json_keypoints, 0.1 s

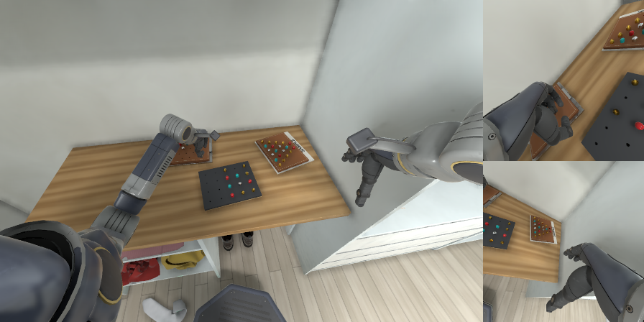R 390 -181 297, 0 0 -100, 100 2 0, 96, tips 15 -12 123, 21 106 124, 4 106 125, -13 107 122, -28 104 102. L 589 268 91, 1 1 -100, -100 -6 -1, 11, tips 17 -28 106, 17 -66 108, 6 -44 74, -10 -40 66, -22 -39 59. Base. Camera 110 15 619, 65 13 -75, 19 -98 0
{"right": {"points": [389.8, -181.1, 417.4, 331.6, -181.8, 297.6, 447.5, -179.7, 297.3], "thumb": [14.9, -12.1, 123.1], "index": [21.1, 105.7, 124.2], "middle": [3.9, 106.3, 125.3], "ring": [-12.5, 106.7, 121.6], "little": [-28.2, 104.4, 102.2]}, "left": {"points": [587.4, 266.7, 210.6, 573.1, 266.8, 90.4, 604.4, 268.6, 90.8], "thumb": [17.4, -28.3, 106.2], "index": [17.4, -65.6, 108.0], "middle": [6.5, -43.8, 74.2], "ring": [-9.8, -40.0, 66.1], "little": [-21.7, -38.8, 59.4]}, "base": [0.0, 0.0, 0.000]}

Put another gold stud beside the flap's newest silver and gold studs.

{"right": {"points": [390.0, -181.0, 417.1, 331.6, -181.7, 297.3, 447.6, -179.6, 296.9]}, "left": {"points": [566.6, 218.1, 211.4, 551.0, 218.8, 91.4, 582.8, 217.7, 91.5], "thumb": [17.2, -28.0, 106.8], "index": [17.9, -65.5, 107.3], "middle": [6.5, -43.9, 74.4], "ring": [-9.9, -40.1, 65.6], "little": [-21.4, -39.3, 58.8]}}
